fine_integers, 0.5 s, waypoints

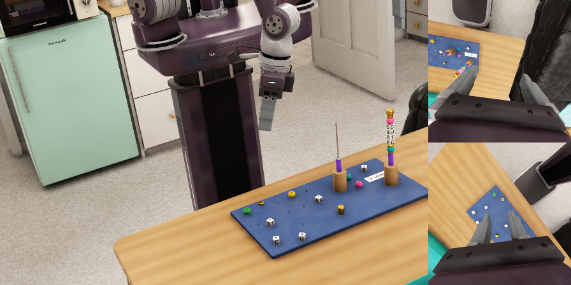R 381 -81 232, -11 -22 -97, -87 49 -1, 39. L 343 364 350, 0 0 -100, 0 100 0, 94. Base. Camera 1473 -589 778, -85 30 -43, 39 91 -15
38093,-8109,23213,14814,-25202,2005,3865,34347,36403,34986,0,-31395,-12,9400,0,0,0

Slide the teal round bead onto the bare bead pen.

36738,2983,15791,21166,-19318,4169,3162,34332,36448,34968,0,-31388,7,9400,-6,5,1
